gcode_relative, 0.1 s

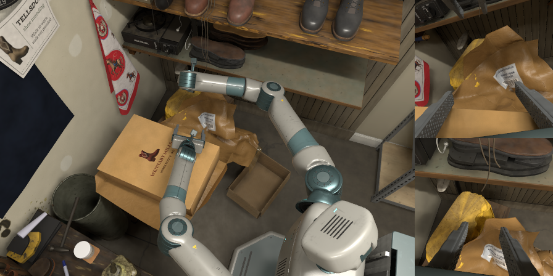R 674 -670 864, 8 -59 -80, -100 -2 -9, 56. L 634 -446 801, 27 -78 -57, -96 -20 -19, 110. Camera 290 192 2000, 18 -46 -87, -94 -34 -2

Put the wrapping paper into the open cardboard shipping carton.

T1 G91 G1 X2.8 Y2.1 Z-3.9 A1.7 B-1.7 C-3.4 S61.0
T2 G91 G1 X0.0 Y0.0 Z0.0 A0.0 B0.0 C0.0 S108.9
